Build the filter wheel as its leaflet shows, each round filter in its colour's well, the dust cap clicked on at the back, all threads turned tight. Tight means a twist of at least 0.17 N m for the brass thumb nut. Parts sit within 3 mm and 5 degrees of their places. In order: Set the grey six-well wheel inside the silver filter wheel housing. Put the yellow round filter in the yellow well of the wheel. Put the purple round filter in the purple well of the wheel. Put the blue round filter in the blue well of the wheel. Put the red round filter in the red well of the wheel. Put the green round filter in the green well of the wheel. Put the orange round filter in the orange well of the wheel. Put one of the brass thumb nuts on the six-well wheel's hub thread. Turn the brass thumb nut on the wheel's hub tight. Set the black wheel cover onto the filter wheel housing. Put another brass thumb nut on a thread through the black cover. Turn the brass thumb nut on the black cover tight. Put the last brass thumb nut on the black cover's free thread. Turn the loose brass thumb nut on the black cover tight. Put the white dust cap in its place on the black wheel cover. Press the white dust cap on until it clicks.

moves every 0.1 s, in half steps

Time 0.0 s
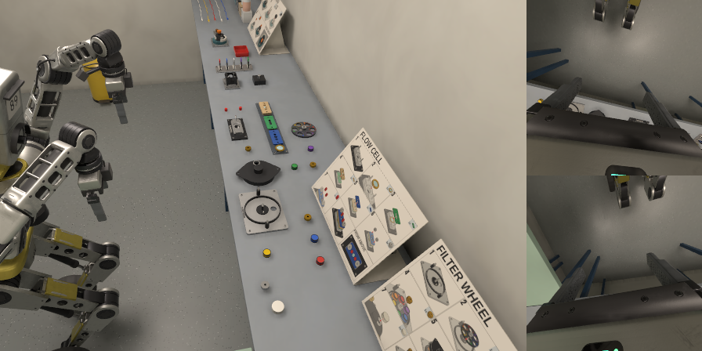C543 R398684418500600500474500597110e364655360 L397662494500600500474500597110e339642521

hold
R500496500 L500496500
R500488500e500490500 L500488500e500490500
R500478500e500478500 L500480500e500476502
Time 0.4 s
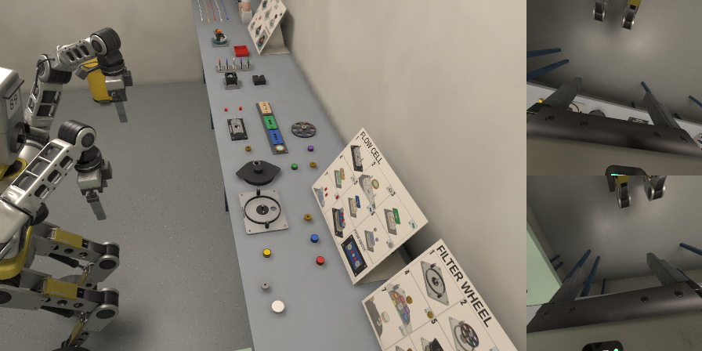C543 R398682418500600500474500597110e364654360 L397660494500600500474500597110e339641521

R500470500e500466498 L500470500e500466502
R500462500e500460500 L500460500e500460498
R500452500e500456502 L500450500e503458492
R500448500e499456504 L500448500e500456488
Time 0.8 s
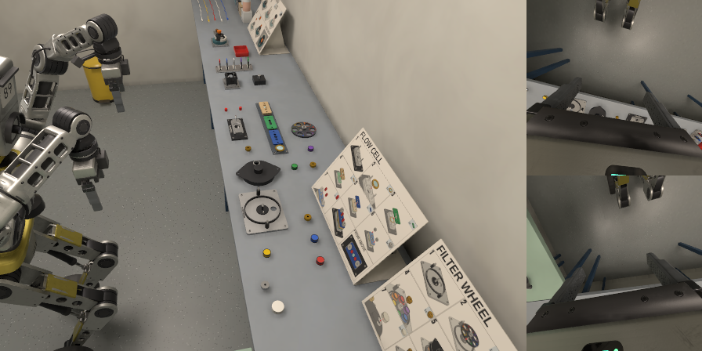C543 R398673418500600500474500597110e364646360 L397651494500600500474500597110e339633520

R500452500e500458502 L500454500e496454487
R500458500e500460500 L500458500e497458493
R500464500e500460500 L500462500e501462504
R500462500e500460500 L500462500e501462504
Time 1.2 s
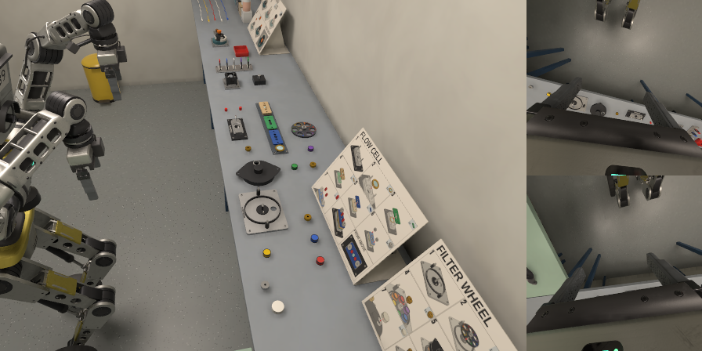C543 R398663418500600500474500597110e364637361 L397641494500600500474500597110e339623519

R500458500e500460500 L500460500e498458498
R500460500e500460500 L500460500e500460502
R500462500e500460500 L500460500e502460502
R500460500e500460500 L500460500e500458498
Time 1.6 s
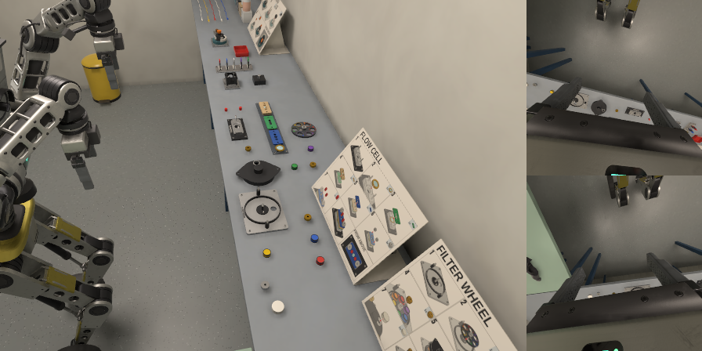C543 R398654418500600500474500597110e364628361 L397632494500600500474500597110e339614519

R500458500e500460500 L500458500e499458496
R500458500e500460500 L500460500e500460498
R500464500e500462500 L500464500e503462507
R500462500e500462500 L500462500e501462504
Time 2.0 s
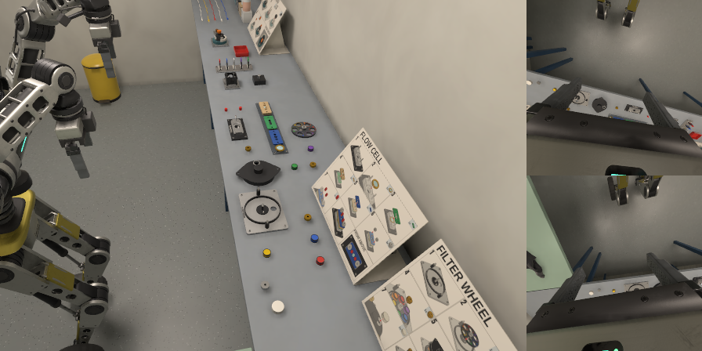C543 R398645418500600500474500597110e364619361 L397623494500600500474500597110e339606519

R500460500e500460500 L500460500e500460500
R500460500e500460500 L500458500e498458498
R500460500e500460500 L500460500e500458500
R500462500e500460500 L500462500e501462506
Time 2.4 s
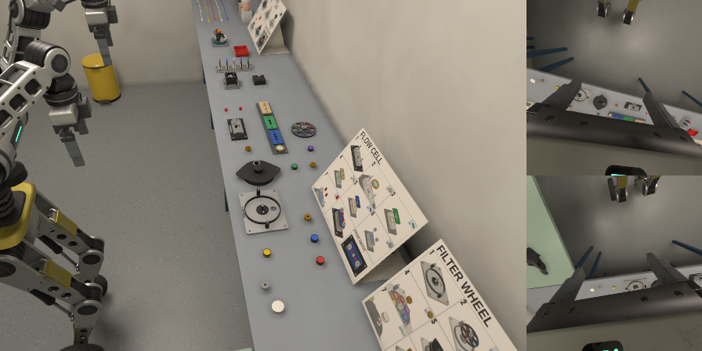C543 R398636418500600500474500597110e364610361 L396614494500600500474500597110e339596519

R500468500e500462498 L500468500e504464513
R500478500e501470496 L500478500e500468514
R500490500e501484496 L500488500e499480508
L500496500e500494500
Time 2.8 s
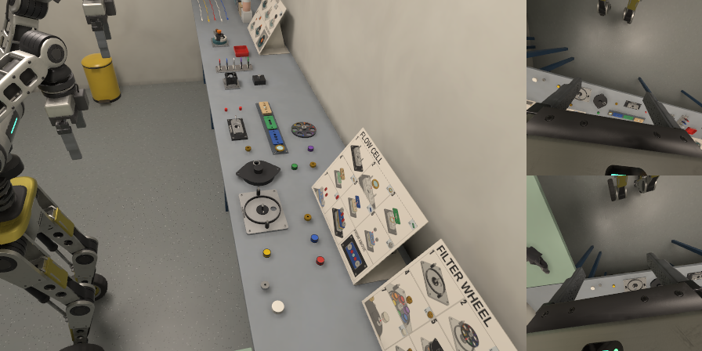C543 R398633418500600500474500597110e364603360 L396610494500600500474500597110e339590521

hold
hold
hold
R500498500 B501500499
B506500494
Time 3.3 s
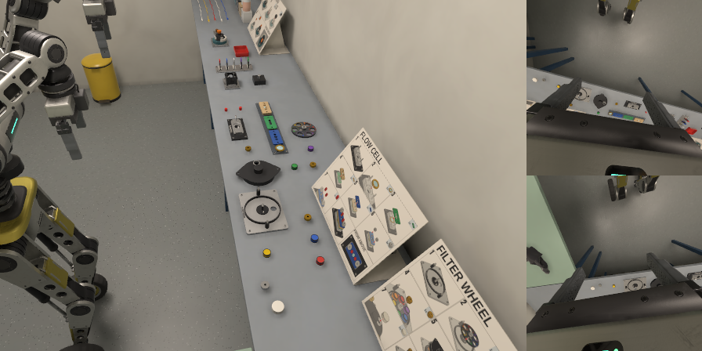C543 R398632418500600500474500597110e364603360 L397610494500600500474500597110e339590521

B515500484
B525499473
L506502499 B535499463
B544498454
